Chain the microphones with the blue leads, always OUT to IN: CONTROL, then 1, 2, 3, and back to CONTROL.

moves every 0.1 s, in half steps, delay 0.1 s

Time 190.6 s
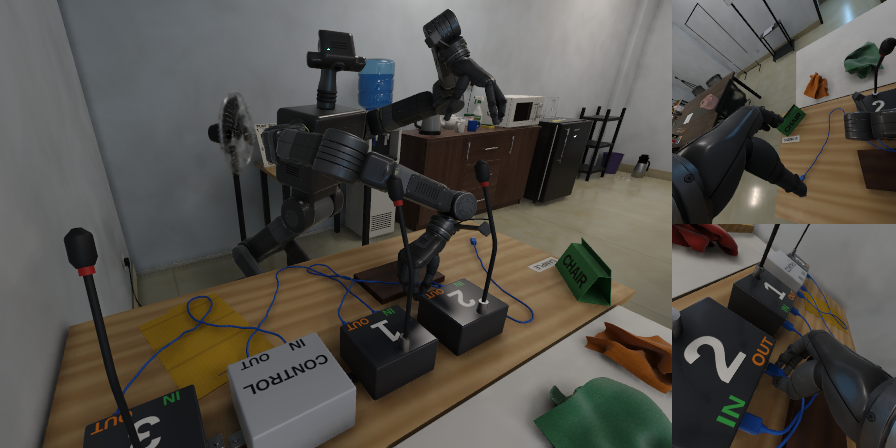C524 R547615412496599488414491450009t515533625i522558627m504554626r487550623l473550609e501538422 L583524466500600500419500559096t515512623i521394624m504394625r487393622l472396602e591516542

hold
hold
R507498494
R511498487496500499500t504534485i497480491m501489495r501497499l500499500
R513498483497500497500t505543478i497474488m501486493
R515496482t506543477
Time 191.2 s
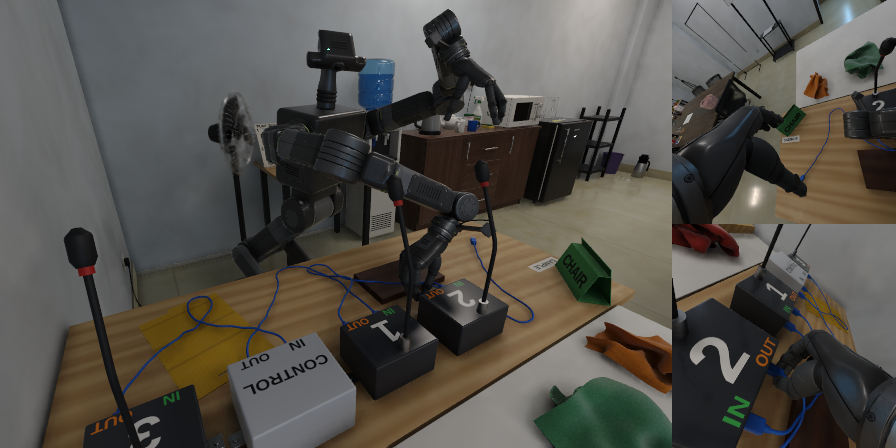C524 R547616411496599488414490450008t515533625i517558626m504555626r487550623l473550609e502539422 L583524466500600500419500559096t515512623i521394624m504394625r487393622l472396602e591516542

R518494477i502473488
R520496476495500496500t506543477m500485492r501492496
R517496479
Ri500471487m503484492
hold
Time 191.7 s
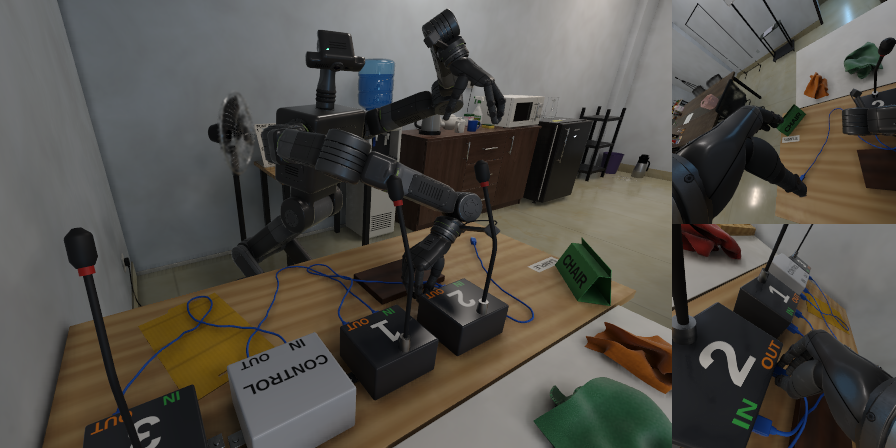C524 R549615410496599487414490451007t512535624i519559627m500555627r486549622l473549609e503539423 L582524466501600500419500559096t515512623i521394624m504394625r487393622l472396602e591516542

hold
hold
R510498491497500497500
R503498499499500497500
R498498506500500500500
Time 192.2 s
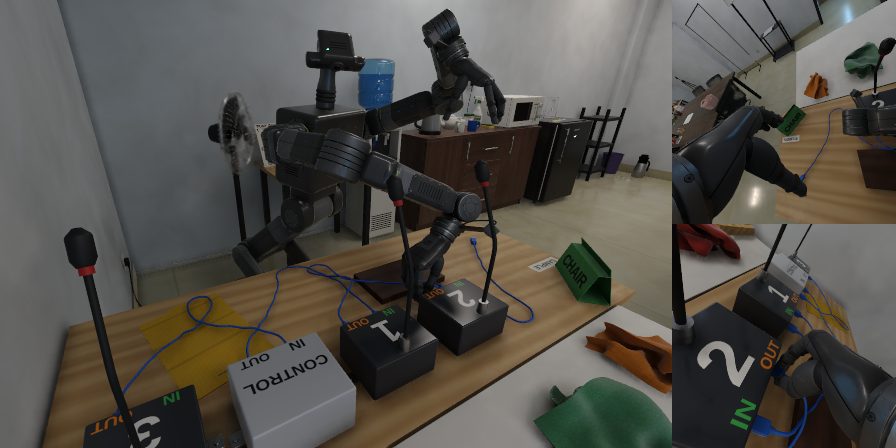C524 R548615410496599487413490451009t514534625i520559627m509559628r487548622l473549609e503539423 L582524466501600500419500559096t515512623i521394624m504394625r487393622l472396602e591516542

R493496512
R495496513
hold
R496496509502500501500
hold
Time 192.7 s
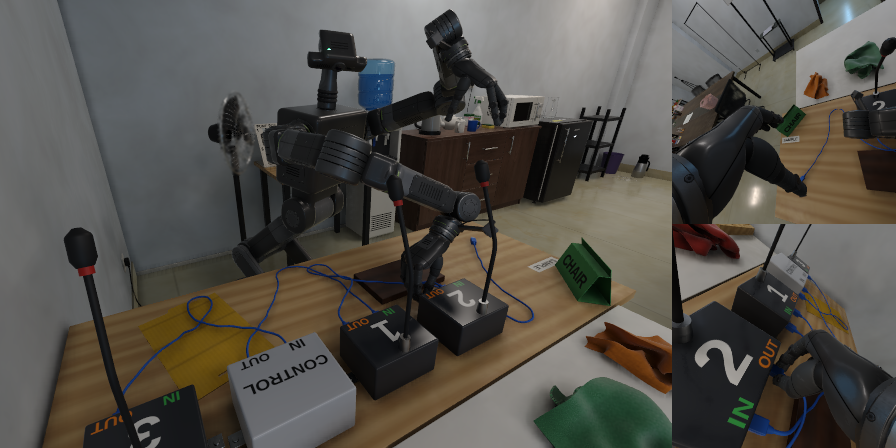C524 R548615411496599487413490451009t516534625i521558627m510558628r487548622l473549609e502538422 L583524465500600500419500559096t515512623i521394624m504394625r487393622l472396602e591516542

hold
hold
Rt504540479i498475488m495482491r501497498l499502500
R497498507t501522491i500489495m495492495r500507500l499506500
Rt499500498i499507499m497507498r500517500l499517501
R498496506t498490500i498510499m499513499r499520501l500518500
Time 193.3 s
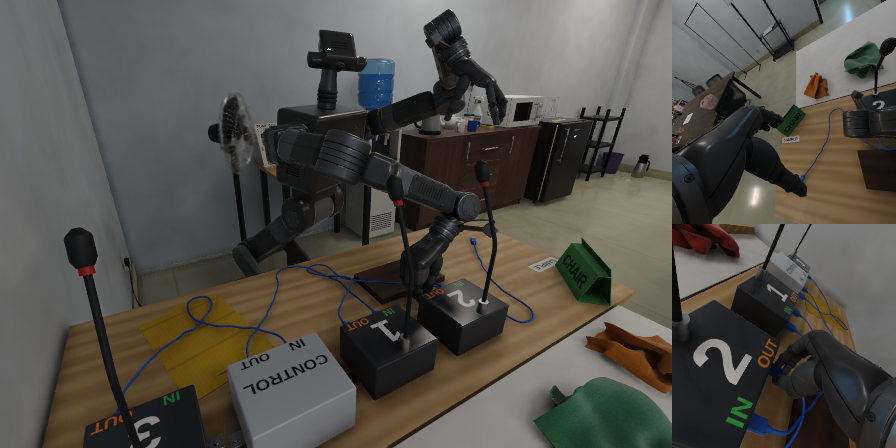C524 R548615411496599488414490451008t517534625i523559627m505555627r487550622l472551609e502539422 L583524465500600500419500559096t515512623i521394624m504394625r487393622l472396602e591515543

Rt498489500i499509498m499513499r501514500l500511500
R499492504m499507499l501507499
R495478513t500497500i500502500m500502500
R492462527500498500500
R490454543498488499500t500501500i500499500e493460502
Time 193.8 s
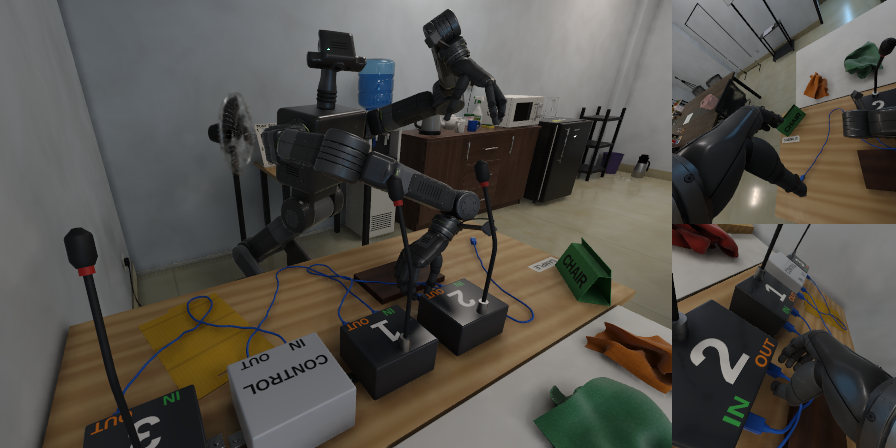C524 R547613413495599488413490451031t515524624i521570625m504569625r488569622l472571609e501537422 L583524465500600500419500559096t515512623i521394624m504394625r487393622l472396602e591516542

R494458554500474500500i500499500e497448507
R502464561501464498500e504448512
R511472566503460499500e511462515
R519480567501456498500
R525482568501456498500
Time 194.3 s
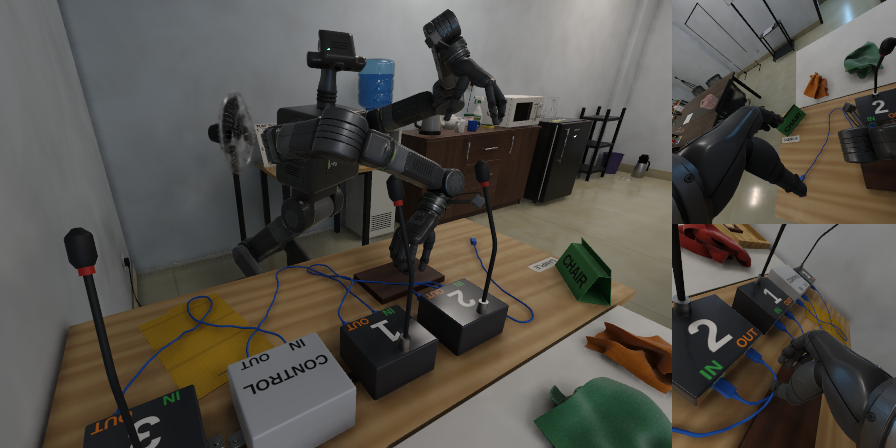C524 R548605426499599488428491431029t515525624i521569625m504569625r488569622l472571609e502526424 L583524466500600500419500559096t515512623i521394624m504394625r487393622l472396602e591516542

R531486565503456499500
R533490564502456501500
R536494561502456501500
R538494562501456498500
R542494559503458499500
